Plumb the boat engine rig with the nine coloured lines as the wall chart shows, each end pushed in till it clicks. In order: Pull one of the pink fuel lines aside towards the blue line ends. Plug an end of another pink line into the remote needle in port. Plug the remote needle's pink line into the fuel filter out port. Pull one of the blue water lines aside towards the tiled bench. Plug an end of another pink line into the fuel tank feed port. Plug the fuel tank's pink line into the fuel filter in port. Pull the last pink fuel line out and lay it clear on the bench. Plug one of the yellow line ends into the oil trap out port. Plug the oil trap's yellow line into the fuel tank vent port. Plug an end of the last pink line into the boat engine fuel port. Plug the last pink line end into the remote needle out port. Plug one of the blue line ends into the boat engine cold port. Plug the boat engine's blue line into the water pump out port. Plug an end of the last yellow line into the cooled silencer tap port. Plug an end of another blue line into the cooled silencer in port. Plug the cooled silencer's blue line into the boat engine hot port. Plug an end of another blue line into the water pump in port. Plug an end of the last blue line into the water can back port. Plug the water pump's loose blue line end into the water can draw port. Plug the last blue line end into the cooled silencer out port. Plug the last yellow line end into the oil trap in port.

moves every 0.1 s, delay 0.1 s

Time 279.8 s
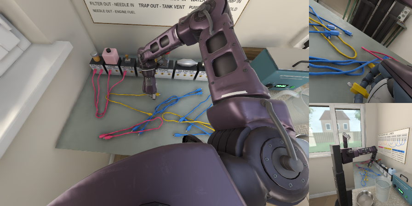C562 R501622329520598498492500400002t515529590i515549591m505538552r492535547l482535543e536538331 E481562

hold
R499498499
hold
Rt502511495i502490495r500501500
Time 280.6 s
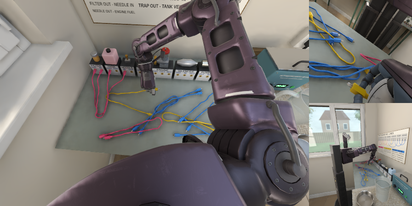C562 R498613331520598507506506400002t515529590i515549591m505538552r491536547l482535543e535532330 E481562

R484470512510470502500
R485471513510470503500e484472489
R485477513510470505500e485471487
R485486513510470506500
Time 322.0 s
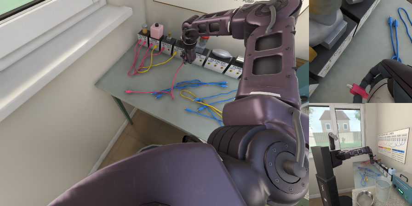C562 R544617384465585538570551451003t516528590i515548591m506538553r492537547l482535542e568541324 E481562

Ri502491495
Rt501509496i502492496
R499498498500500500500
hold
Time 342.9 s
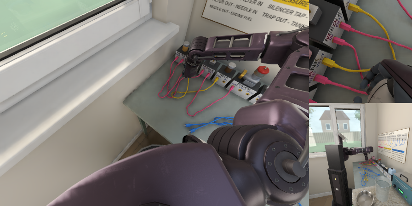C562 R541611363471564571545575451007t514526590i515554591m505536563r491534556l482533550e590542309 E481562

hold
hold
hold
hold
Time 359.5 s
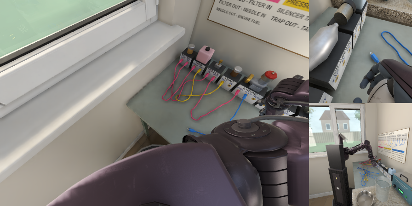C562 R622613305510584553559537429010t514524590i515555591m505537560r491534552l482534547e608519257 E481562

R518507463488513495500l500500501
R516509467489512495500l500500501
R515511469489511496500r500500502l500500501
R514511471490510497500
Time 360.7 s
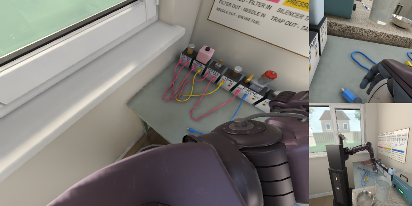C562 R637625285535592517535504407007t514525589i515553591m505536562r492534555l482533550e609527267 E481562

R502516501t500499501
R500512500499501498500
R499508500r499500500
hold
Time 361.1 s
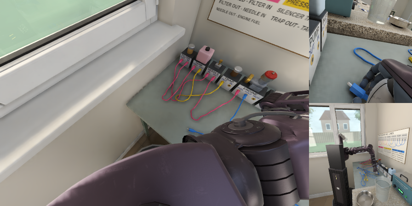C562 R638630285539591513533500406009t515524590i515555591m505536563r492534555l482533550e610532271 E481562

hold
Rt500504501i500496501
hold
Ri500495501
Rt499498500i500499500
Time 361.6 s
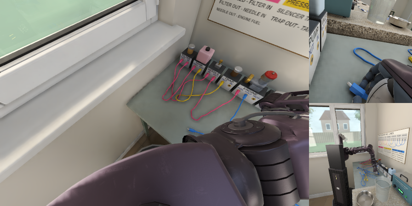C562 R639630285539591513533500406005t515526590i515552592m505536563r491534555l482533550e610532271 E481562

Rt500507497i501493496m500500498r500500499
Rt501515492i503486491m500500497r500500497l501500498
Rt502521488i504481487
R499502500i504484490m500500497l501500498
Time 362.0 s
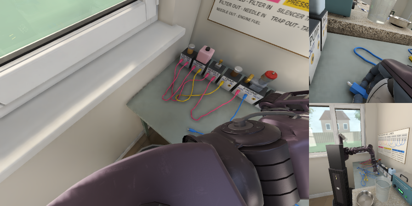C562 R638630285539591513533500406001t516528588i516548589m505536560r491534553l482533548e610533271 E481562

Rt502520490i504484491m500500497r500500498l501500498
Rr500500498
Ri504483490m500500497r500500498l500500498
Rt502519489r500500498l500500498
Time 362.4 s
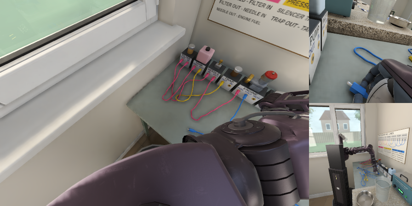C562 R638630285539591513533500406001t516529589i516548590m505536556r492533551l482533546e610533271 E481562

hold
Rm500500498r500501498l500501498
R499501500
R499498500
R499493500m500501499r500501499l500501499
R499485500t501518489i503484490
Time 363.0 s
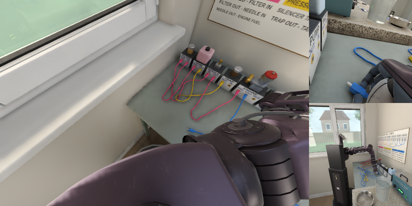C562 R638629285538591513533500406001t515529589i516548590m505537554r492535548l482534543e610532271 E481562

R499477500t501514492i502488493m500501499r500501499
R499472500t501509496i501492497m500501498r500501498l500501499
R499471500t501508496i500493497m500501499r500501499
R499480500e496484495
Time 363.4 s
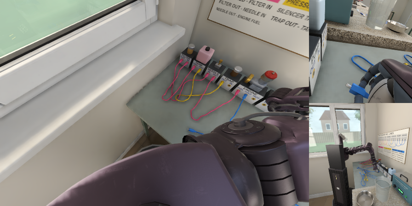C562 R638620285539591513533500406002t514528590i516549591m505538552r492536547l482535542e609526268 E481562

R499491500t502509495
hold
hold
hold
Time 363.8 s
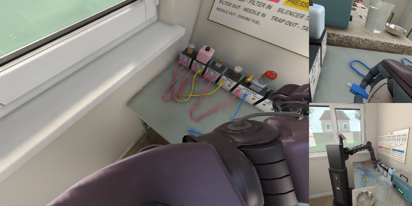C562 R638617285538591513533500406003t515528590i515549591m505538552r492536547l481535542e608522266 E481562

R503501499508495508500
R506502498517490516500
R508502496521487521500t502510495i502492495l500500501
R508502496520486522500t502512494i502489494
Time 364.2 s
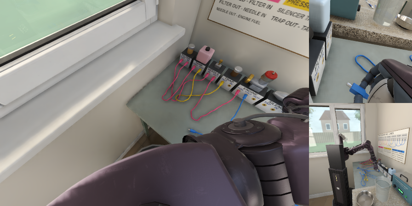C562 R639618285524593529540518410003t515528590i515549591m505538552r492536547l481535542e607519261 E481562

R510503497519484521500t502515492i502488493e500500465
R512504499519481517500t503517490i502486491e503513459
R515506499516477506500t503518489i501484489
R516508499512476496500i502485490
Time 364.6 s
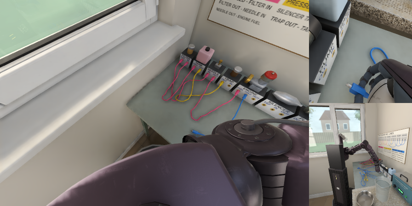C562 R643620285491584554549551430002t515529589i516548591m505538552r492536547l481535543e607518247 E481562

R510506499506484494500i503484490
R503502500502493497500t503513493i503488493
Rt502509496i501492496r499501499l500500499
Rt501508496i501493497
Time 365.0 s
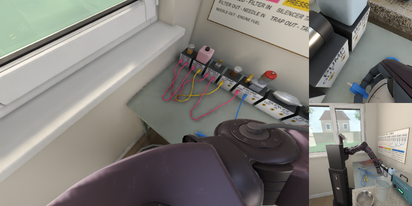C562 R647621284484580559564553445002t516529589i515549591m505538552r492536547l481535543e608522241 E481562

hold
R501501505l501500500
R506503513
R509503517
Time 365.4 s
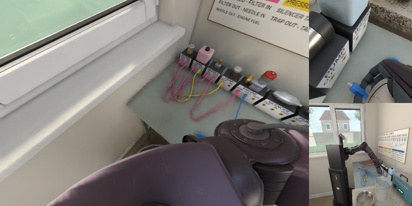C562 R648622285484580558564553444003t515529590i515549591m505538552r491537546l481535542e608523241 E481562

R508501515
R506499510
R505498506r500500501l500500501
R505497504499501500500
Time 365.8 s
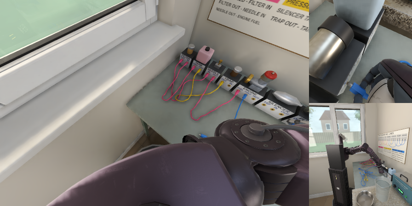C562 R651622290484580558564553444003t515529590i515549591m505538552r491537546l481536542e610527244 E481562

R504498505499502500500t503511494i502490494
R504498506499503501500t504513493i503488493
R504498508499503501500t504515492i503486492
R504498509t504517490i503485490
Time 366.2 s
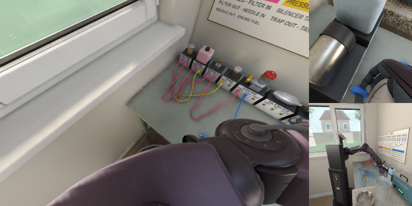C562 R653622291485581557561553441002t514529589i515549591m505538552r491537547l481536543e610527245 E481562

R505499509t505518489i504483488
R505500509502501498500t506519489i504482488
R503500507504503496500t505518490i504481487
R502500506506505494500
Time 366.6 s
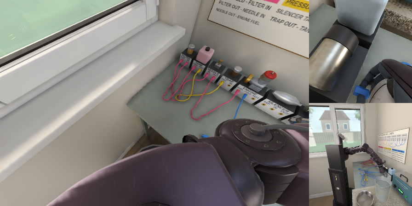C562 R654622293489580559561553440001t511530588i515549591m505538552r491537547l481536543e611527247 E481562

R502499506507505493500t507520489i505480486
R501499506506504494500
R500498506504502497500
hold
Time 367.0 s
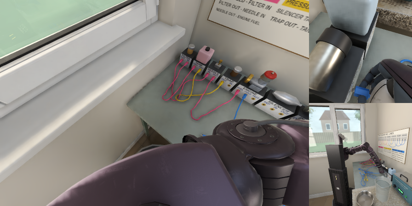C562 R654622293498576565561553440000t510531588i515549591m505538552r491537547l481536543e610524251 E481562

hold
R500499503t508519488i505479485m500499501
R499500501500500500500t507514492i504484490m500499503r500499501l501499501
Rt505502499i501496497m500498506r500499502l500499503
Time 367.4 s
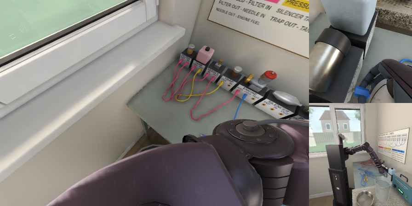C562 R654622292498576565561553441000t510531589i515549591m505538553r491537547l481535543e610524251 E481562

R498499501499500500500t504494502i499505500m500501507r500498504l501498506
R496499498499499501500t504493502i499507501m500499506r501498507l500499503
R493499494t503494502i499506501m500500502r501498507l500500502
R491499491498498501500t501497500m500500502r500499504l500500501e498497492
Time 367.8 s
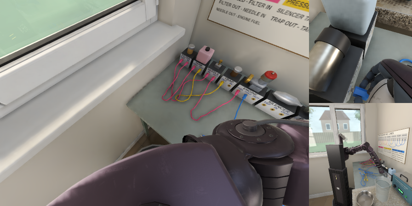C562 R653622291496577564560553440010t514524591i514555592m505536560r492534555l481534548e609523249 E481562

R490499491498498501500i500501500m500500502l501499502
Rt500501500i500499500l501499502
R496500498
R498500500
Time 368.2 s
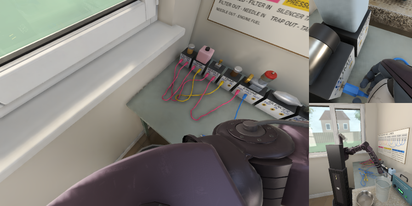C562 R651622288494578563561552440010t515524591i514555592m505536562r492533556l482533550e608522247 E481562

hold
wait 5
Rt500504500i501495500
hold
Ri501495500
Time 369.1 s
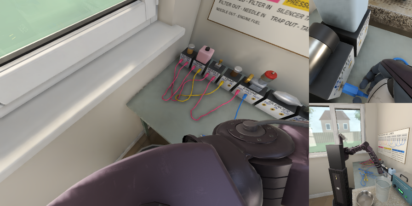C562 R651622288494578563561552440005t515527591i515552592m506536562r492533556l482533550e608522247 E481562

Rt500502500i500495500
Ri500495500
Rt500497500i501495500
Rt500499499i500499499
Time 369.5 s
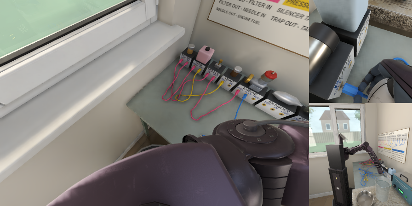C562 R651622288494578563561552440001t515528591i515547592m506536562r492533556l482533550e608522247 E481562

Rt501504498i501496497m500500499r500501499l500500499
Rt501508497i501494496m500500497r500500497l500500498
Rt501506498i501495497l501500498
R497500501t500506497i501494497m500500497r500500497l501500498
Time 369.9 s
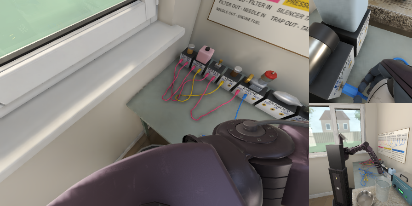C562 R651622288494578563561552440002t515527591i516547592m506537560r492533554l482533548e608522247 E481562

R497502501m500500497l501500498
R497503501t500507497r500500498l500500498
Rt501507497i502493496m500500497r500500498l500500498
R498500501i501495498r500500498l500500498
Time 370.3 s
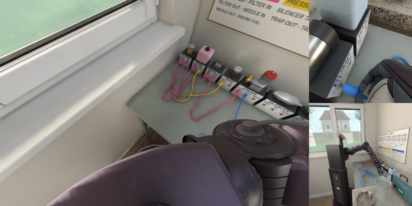C562 R650622288494578563561552440000t514529590i516545591m506537557r492533552l482533546e609522248 E481562

Rt501505498m500500498r500500498
Rt500507497i500494497m500500498r500500498l500501499
Rt501506498i501495498r500501498l500501499
R499498502m500501498
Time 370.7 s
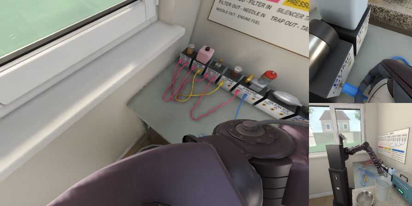C562 R650622288494578563561552440000t514529590i516544591m506537554r492534549l482534544e609522248 E481562

R500496503l500501499
R501495506500500500500t501507497i501493496r500501499
R503496508t501509496i501491495
R505498510i500490494
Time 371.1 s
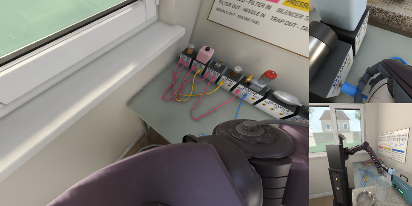C562 R650621288494578562560552440000t515530590i518545592m506538553r492535548l482535543e609522248 E481562

R506500512t501511494i501489493r499501499
R506500511t502512494i503488493
Ri503487492
Rr500501500
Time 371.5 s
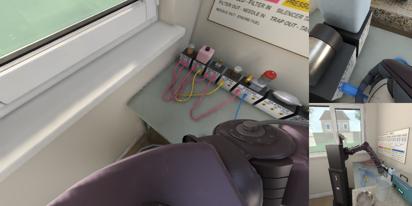C562 R652621290494578562560552440000t514530590i516545592m506538553r491536547l482535543e609523249 E481562

hold
hold
R501499506
R500499504
hold
